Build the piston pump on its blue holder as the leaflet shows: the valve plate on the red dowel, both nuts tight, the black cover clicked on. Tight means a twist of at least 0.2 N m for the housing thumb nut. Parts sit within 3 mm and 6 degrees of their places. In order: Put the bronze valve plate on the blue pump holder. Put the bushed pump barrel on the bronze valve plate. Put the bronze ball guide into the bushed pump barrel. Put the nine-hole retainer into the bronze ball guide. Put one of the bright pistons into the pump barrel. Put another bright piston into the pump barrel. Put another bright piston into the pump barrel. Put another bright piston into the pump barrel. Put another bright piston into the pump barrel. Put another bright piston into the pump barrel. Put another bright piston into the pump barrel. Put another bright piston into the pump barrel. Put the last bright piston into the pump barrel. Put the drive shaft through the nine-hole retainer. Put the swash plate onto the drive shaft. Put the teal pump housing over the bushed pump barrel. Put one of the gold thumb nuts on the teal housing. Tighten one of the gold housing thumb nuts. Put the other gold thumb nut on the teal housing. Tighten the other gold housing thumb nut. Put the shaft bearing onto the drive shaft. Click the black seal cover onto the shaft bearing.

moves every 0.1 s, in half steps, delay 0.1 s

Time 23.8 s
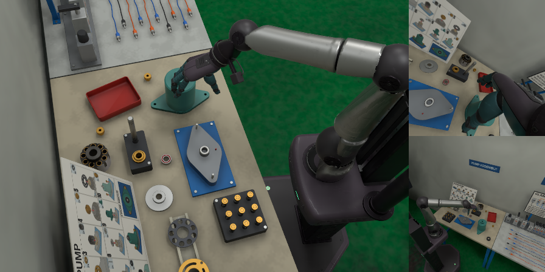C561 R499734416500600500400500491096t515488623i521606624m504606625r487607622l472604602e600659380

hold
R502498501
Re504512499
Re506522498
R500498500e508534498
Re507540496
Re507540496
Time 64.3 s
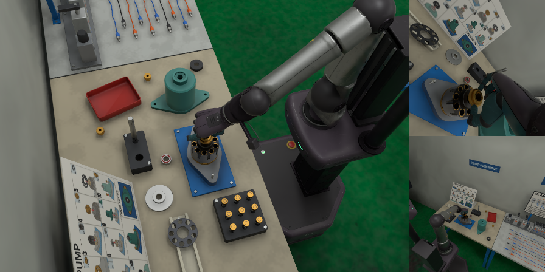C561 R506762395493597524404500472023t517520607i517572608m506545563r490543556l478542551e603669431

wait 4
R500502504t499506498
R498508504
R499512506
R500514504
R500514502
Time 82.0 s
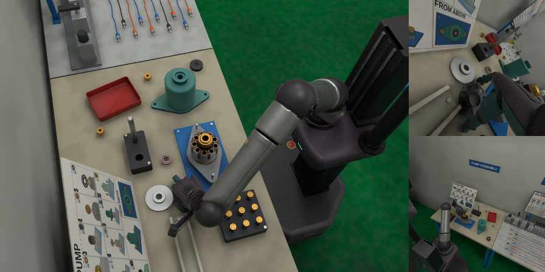C561 R493792357513598514439497579096t515488623i524605624m506606625r490540566l479539560e558698386

Rt500508501i500494501m500495500
Rt500506500i500495500m500495500
Rt500506500i500496500m500495500
Rt500501500i500499500m500495500
Ri500501500m500495500
Rt500509501i500496501m500498500r500500499l500500499
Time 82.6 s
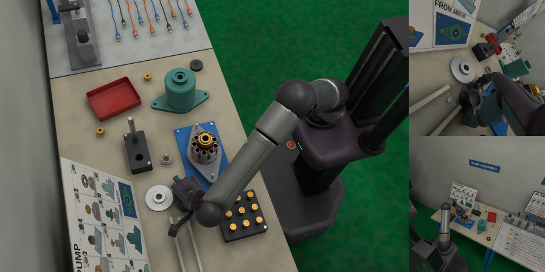C561 R493792357513598514439497579084t515499624i524598625m506598625r490540566l479539560e558698386

Rt500518501i500493501m500496500r500500497l500500497
Rt500523500i500490501m500493500l501500497
Rm500491500r500500497
Rt501520500r500500497l501501498
Rt502520500l500500498
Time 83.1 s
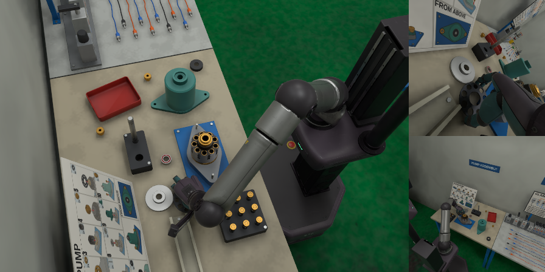C561 R493792357513598514439497579082t514500624i524597625m506597625r490540562l479539556e558698386

Ri499491501r500500497l500500498
Rr500500497l500500498
hold
Rr500501497l500501498
hold
hold
R500498504i499490501r499501499l500501499
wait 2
R500486504r500502499
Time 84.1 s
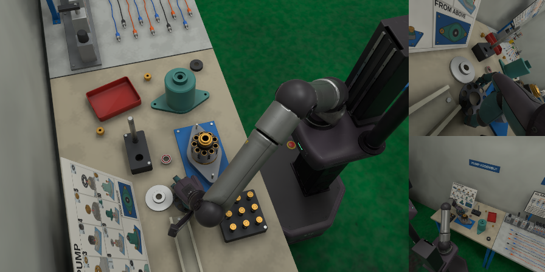C561 R493792357513598514439497579082t515500624i524597625m506597625r490542557l478541551e558698386

R500474502
R500454504500498500500
R502440504498494500500
R505416514494484501500
R510398525492474501500
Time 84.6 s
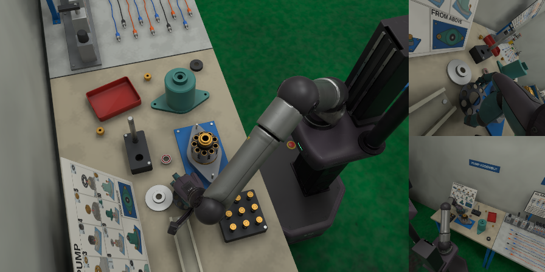C561 R493786357513598514438497578082t515500624i524597625m506597625r490543556l478541551e560695388

R516386543488464503500
R521388556486458503500
R527398572486454505500
R532410583488454505500
R535424593488454505500
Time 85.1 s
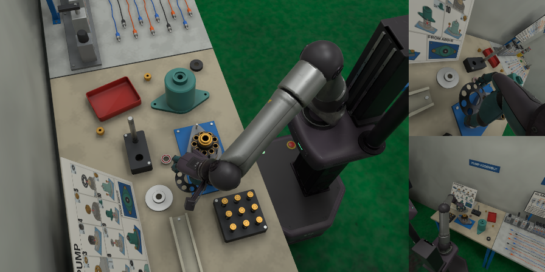C561 R496765365508599508421501561082t515500624i524597625m506597625r490543556l478541551e573679405

R538436601489454507500
R540452607489456507500
R540470605491460507500
R535496591494470505500
R527516570496478504500
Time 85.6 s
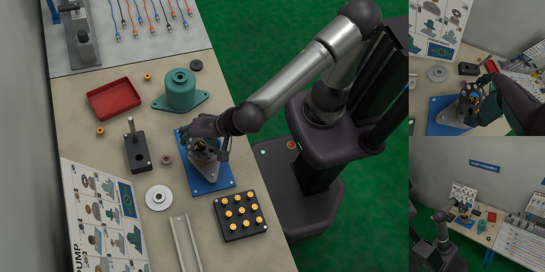C561 R503753385502600502406501533082t515500624i524597625m506597625r490543556l478541551e596669427

R516528545
R508528523
R503520510
hold
hold
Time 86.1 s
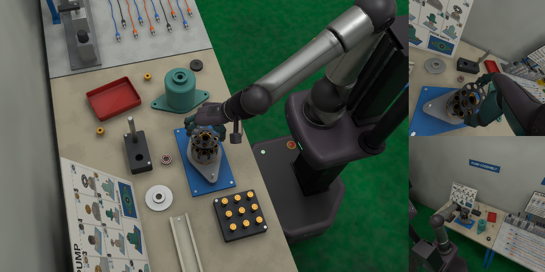C561 R506757394500600500403500523082t515500624i524597625m506597625r490543556l478541551e603669431

hold
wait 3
R502502502500498500500
R502506502500496500500
R504512502
R502514502
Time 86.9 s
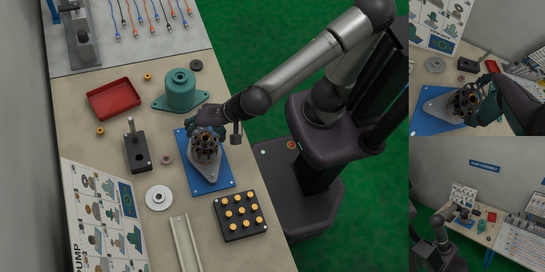C561 R506759394500600501403500522082t515500624i524597625m506597625r490543556l478541551e603669431

R502514502
R500512502
R502508502
hold
hold
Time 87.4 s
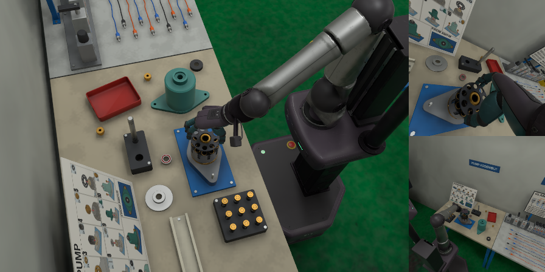C561 R507762394500600501402500522082t515500624i524597625m506597625r490543556l478541551e602669430

Rt500519500i498490501m501491500
R500498502
hold
R500500502t500510501i500495501m500495500
Rt501500500i501500500m499500500
Rt500498500i500502500m500502500
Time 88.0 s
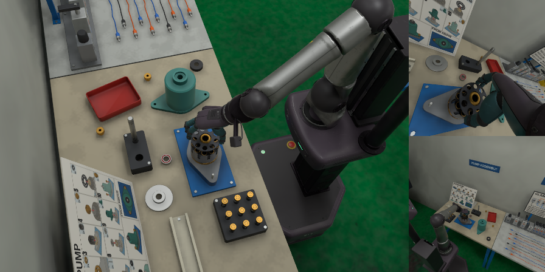C561 R506762394500600501402500522083t515500624i524597625m506597625r490543556l478541551e602669430

Rt500496500i500504500m500504500
Rt500491499i499506500m500509500r500499502l500499502
Rt500491499i500504500m500506500r500498505l500499504
Rt500495500m500502500r500499504l500499503
Rm500498500r500497504l501499505
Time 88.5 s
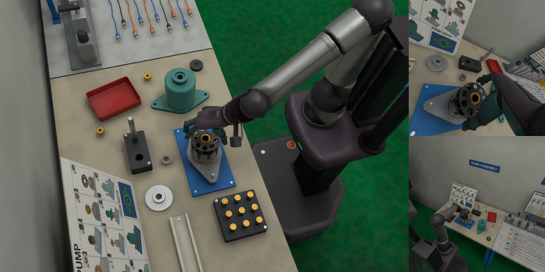C561 R507762394500600501402500522096t515489623i524604625m506606625r490542559l478540554e602669430

Rr500498504
R500490502l501499504
R502476500t500501500r500500502l500500502
R507460487r500500502
R512452475
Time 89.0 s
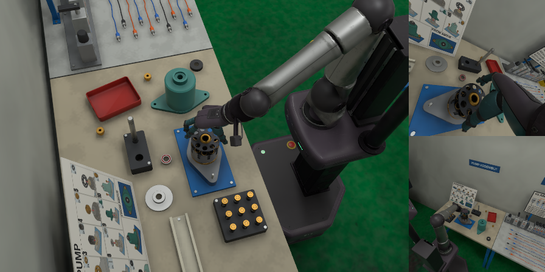C561 R506760394500600501402500522096t515490623i524604625m506604625r490540564l479539559e602669431

R514452460
R516458454r500501501
R514468460
R511478473
R507488485
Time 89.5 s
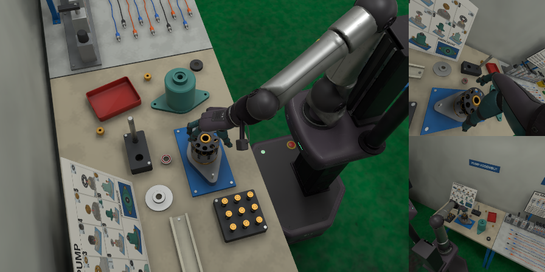C561 R509751386500600501402500522096t515490623i524604625m506604625r490540566l478539559e604669431

hold
hold
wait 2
Ri499500500m500493500
Rt500499500i496501499m499468494
Rt500498500i493501499m499447472
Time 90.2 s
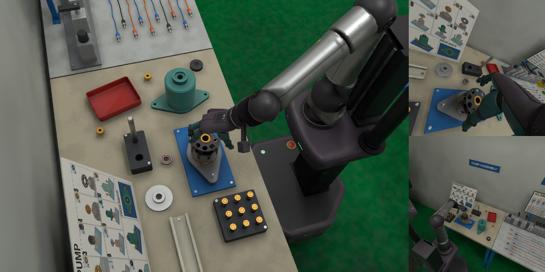C561 R510750384500600501402500522096t515490623i523604625m506599625r490540566l478539559e604669431

Ri493502499m500452455
Rm501475462
Rm501493480
Rt500499500m501498493
Rm500500495
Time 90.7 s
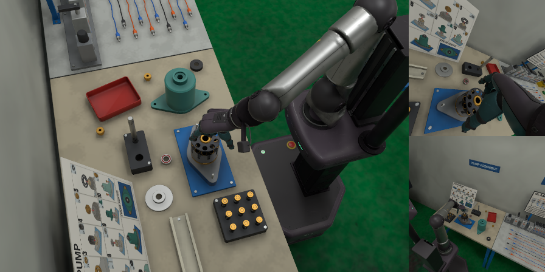C561 R510750384500600501402500522071t515488623i515605624m506544578r490540566l478539559e604669431

R502498500t500510501i500495501
R505494491t500513502i500489502m500500498
R510492475t500514501i500484501
R519504446498500500500i500487500
R528522419i500489500
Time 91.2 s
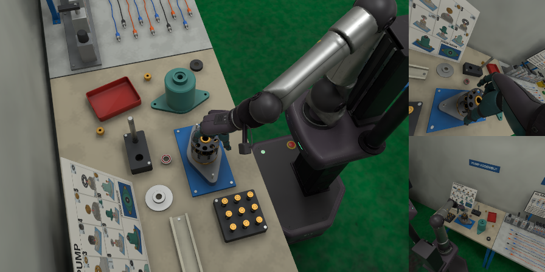C561 R510750382500600501402500522050t515502627i515591626m506544574r490540566l478539559e603669431

R536544398498502500500t500503498i500488500
R538560392t500510499i500488500
R536572394500504500500t500512500i500488500
R535580402t500512500i500489500
R529580421t500510500i500495500
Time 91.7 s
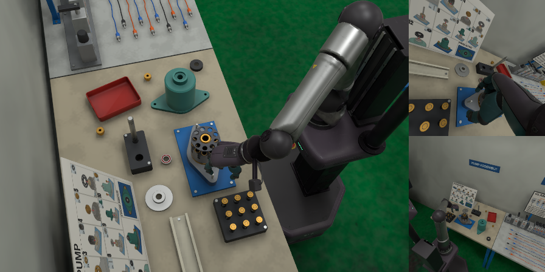C561 R517760361500600500403500523029t515514624i515573626m506543574r490540566l478539559e594670423

R522574440t500509500i500496500
R515560464498500500500t500499500i500497499
R508544483t500503499i500491498m500500499r500500499l501500499
Rt500504500i500499500m500501500r500499500l501500500
Rt500504500m500500501r500499500
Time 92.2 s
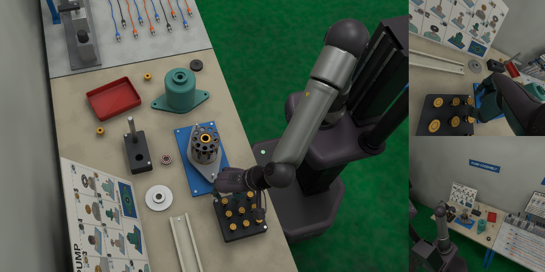C561 R520774351500600500403500524017t515522624i516564624m506543574r490540566l479539559e585673412

R502502502t500503501m500500501r500500501l500500501
Rt500503499i500496499r500501500
Rt501510498i501490497m500500497r500500498l500500498
Rt500501500i500502500m500500499r499500500l500499500
Ri499505501m500500501r500500501
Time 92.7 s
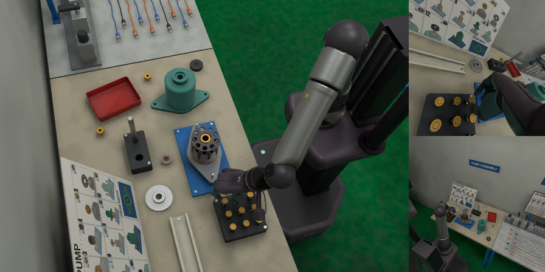C561 R521774351500600500403500524006t516531623i516560624m506543573r490540565l479539559e584674411

Rr500500501l500500501
Rm500500501
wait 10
R500508504
R500516504500502500500
R500522504
R502520504t500505500i500496500
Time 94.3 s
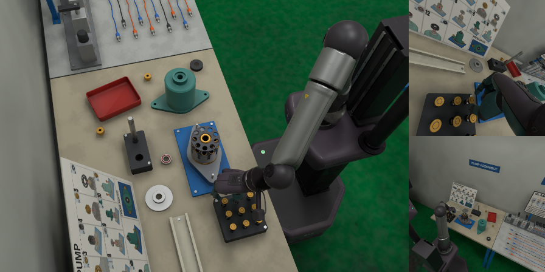C561 R520776351500600500403500524013t515527624i515566625m506543575r490540566l479539560e584674411

R502514504
R502508504t500505500i500496500
Rt499504500i500496500
Rt500499500i501496500
Rt500503499i500497499m500500499
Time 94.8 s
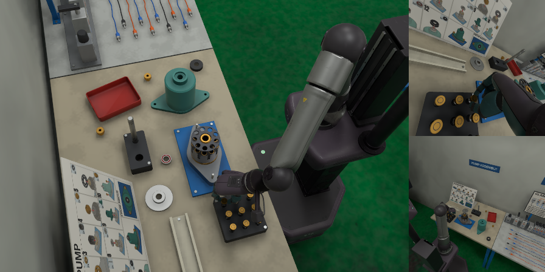C561 R520779351500600500403500525006t515532625i515563625m506543575r490540566l479539560e583674410

Rt501508498i501494498m500500497r500500498l500500498
Rt501513496i501491497r500500497l501500497
Rm500500497r500500497
R502490502i502490497m500500497r500500497l501501497
R502476502m500500497r500500497
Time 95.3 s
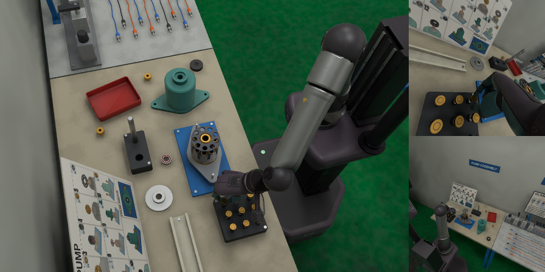C561 R521779351500600500403500525004t515533624i515561625m507544572r490540564l479539557e583674409

R500452502m500500497r500500497l500500498
R501428506m500500497r500500497l500500498
R494408521
R486398544500502500500m500500497r500501497l500501498
R477396571500504500500
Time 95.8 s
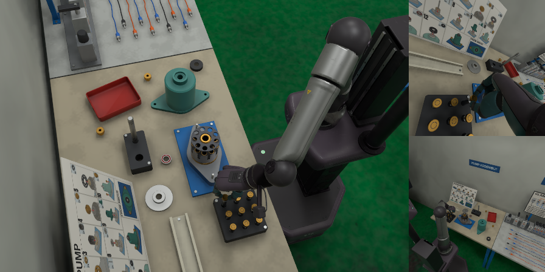C561 R520769352500600500403500525004t515533624i516561625m507544567r490540559l479540553e587672414

R471398591500506500500m500500497l500501498
R468406604500506500500t501510497m500501498r500501499
R466412612500508500500
R463420616
R461428620500506500500m500500499r499501499l500501500
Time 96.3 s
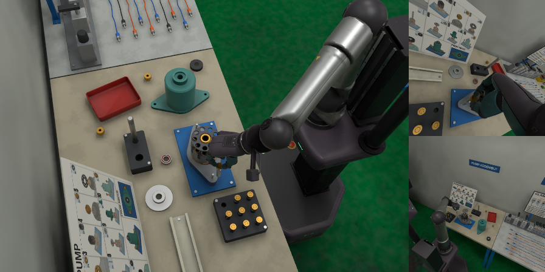C561 R514749369500600500404500528005t515533624i516561625m507545563r490541557l478541551e598669427

R460440624500506500500
R460454626500506500500
R463478616500506500500
R469508597
R478530568502504502500
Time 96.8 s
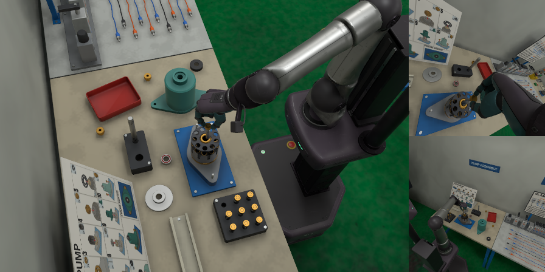C561 R506738394500600499405500532005t515533624i516561625m507545562r490542556l478542551e608669433

R490536539
R496530516
R501516506500500500500
hold
hold
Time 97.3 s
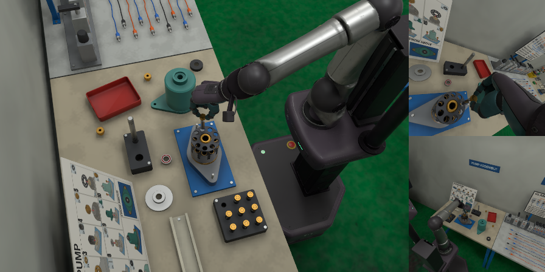C561 R503743402500600500406500534005t515533624i516561625m507545562r490542556l478542551e608669433

Rt502510497r500501500
hold
hold
hold
R502504502500500504500
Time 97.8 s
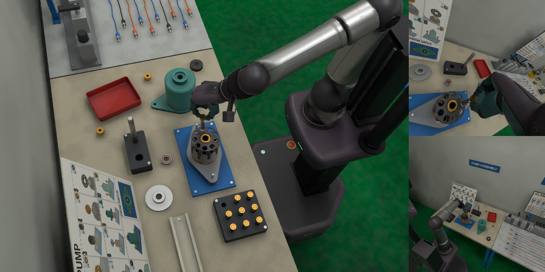C561 R504743402500600500406500534005t516533624i516561625m507545562r490543556l478542551e608669433

R504510500501500506500
R506518499
R504524500
R502534502
R500540502
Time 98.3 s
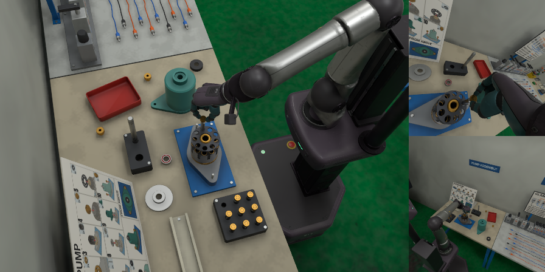C561 R504746402497600501406497534005t516533624i516561625m507545562r490543556l478542551e608669433

R500540502
R500530502
R502520502
hold
hold
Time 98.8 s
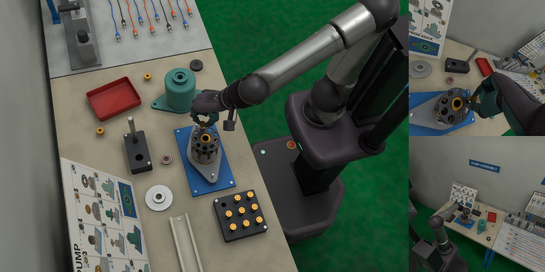C561 R504753402498600501406497534005t516533624i516561625m507545562r490543556l478542551e606669432

hold
hold
R500510502
R500520502
R500528502
R502526502
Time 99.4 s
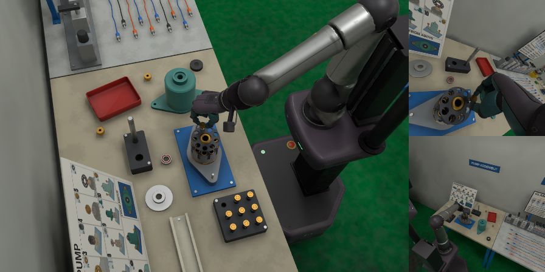C561 R504755402497600501406497533005t516533624i516561625m507545562r490543556l478542551e605669432

R502516502
hold
hold
hold
hold
hold
